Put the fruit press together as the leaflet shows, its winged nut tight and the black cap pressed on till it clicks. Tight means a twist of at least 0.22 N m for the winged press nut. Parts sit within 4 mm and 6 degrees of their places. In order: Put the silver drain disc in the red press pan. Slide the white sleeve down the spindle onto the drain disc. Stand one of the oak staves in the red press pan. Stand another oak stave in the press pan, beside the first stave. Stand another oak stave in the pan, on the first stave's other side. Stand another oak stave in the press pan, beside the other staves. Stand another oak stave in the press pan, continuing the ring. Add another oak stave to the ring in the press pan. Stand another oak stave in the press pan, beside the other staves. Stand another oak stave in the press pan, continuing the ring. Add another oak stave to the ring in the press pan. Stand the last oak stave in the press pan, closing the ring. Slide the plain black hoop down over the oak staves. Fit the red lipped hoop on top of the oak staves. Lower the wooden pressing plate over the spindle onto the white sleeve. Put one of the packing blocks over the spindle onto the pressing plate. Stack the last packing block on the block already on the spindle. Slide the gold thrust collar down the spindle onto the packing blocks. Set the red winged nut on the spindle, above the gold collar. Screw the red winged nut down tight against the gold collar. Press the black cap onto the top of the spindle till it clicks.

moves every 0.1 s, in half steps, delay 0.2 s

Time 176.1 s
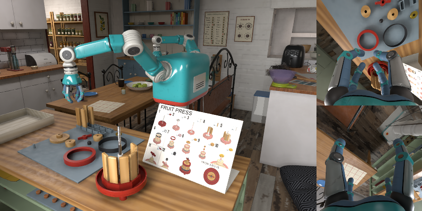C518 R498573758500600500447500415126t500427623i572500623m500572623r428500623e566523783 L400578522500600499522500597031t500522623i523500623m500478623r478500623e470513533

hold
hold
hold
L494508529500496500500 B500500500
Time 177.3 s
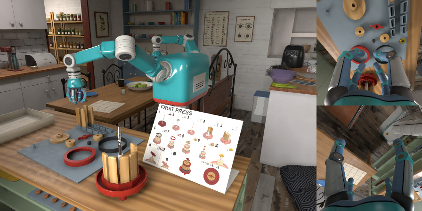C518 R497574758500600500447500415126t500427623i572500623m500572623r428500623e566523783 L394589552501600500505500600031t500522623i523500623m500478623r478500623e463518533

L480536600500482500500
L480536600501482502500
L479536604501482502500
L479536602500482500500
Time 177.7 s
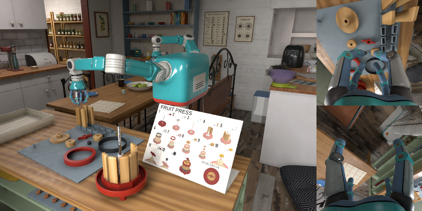C518 R497574758500600500447500415126t500427623i572500623m500572623r428500623e566523783 L389596571501600499494501600031t500522623i523500623m500478623r478500623e450537533

L481538596500484500500
L489544570502490501500
L496546536502494501500
L499530512
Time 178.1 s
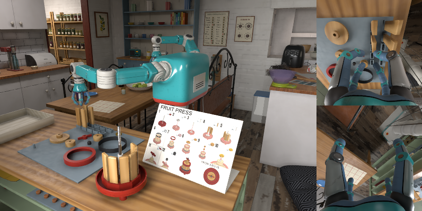C518 R497574758500600500447500415126t500427623i572500623m500572623r428500623e566523783 L384606596500600500480500598031t500522623i523500623m500478623r478500623e436556543

hold
hold
L502498499
hold
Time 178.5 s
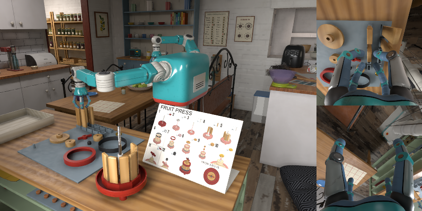C518 R497574758500600500447500415126t500427623i572500623m500572623r428500623e566523783 L383611598500600500478500598031t500522623i523500623m500478623r478500623e434561546

hold
hold
hold
L502514499
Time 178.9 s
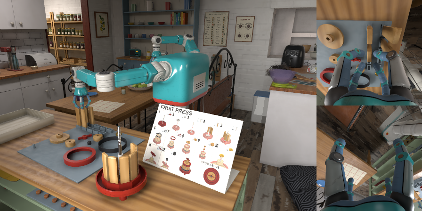C518 R497574758500600500447500415126t500427623i572500623m500572623r428500623e566523783 L383612598500600500478500598031t500522623i523500623m500478623r478500623e434561546

L505530497498502499500
L507532498
L504524499
L502512501
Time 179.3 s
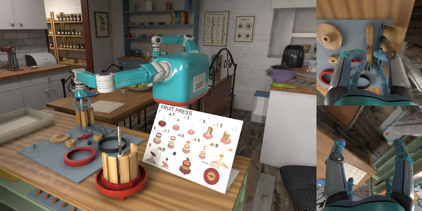C518 R497574758500600500447500415126t500427623i572500623m500572623r428500623e566523783 L384615598500600500479500598031t500522623i523500623m500478623r478500623e434562546

hold
hold
L501496498t500495500i495500500m500503501r503500501
Lt500494500m500504501r504500501
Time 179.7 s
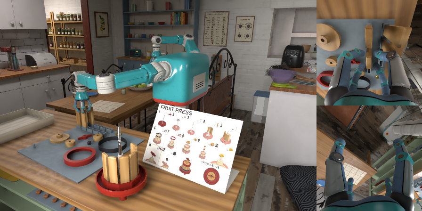C518 R497574758500600500447500415126t500427623i572500623m500572623r428500623e566523783 L384619598500600500479501598031t500522623i523500623m500478623r478500623e434563546

Lt500494500i494500500m500504500r504500500
Lt500494500i494500500m500506500r506500500
Lt500494500i494500500m500506500r506500500
Lt500499500i499500500m500506500
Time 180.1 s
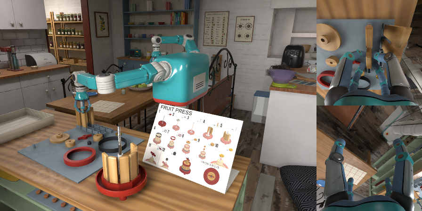C518 R497574758500600500447500415126t500427623i572500623m500572623r428500623e566523783 L384618598500600500479501598023t500517623i519500623m500481624r481500623e434563546

Li500500499m500501499
Lt500492496i489500495m500510495r509500496
Lt500485492i480500489m500518490r517500490
Lt500481489i474500485m500524485r523500485
Lt500483490i476500486m500523486
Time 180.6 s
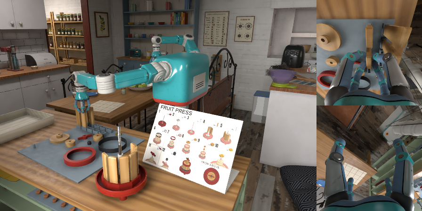C518 R497574758500600500447500415126t500427623i572500623m500572623r428500623e566523783 L384618598500600500479501598017t500515624i517500624m500484624r485500624e434563546

Lr520500487
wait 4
L502494501
L502474501
L501452498
L501432498
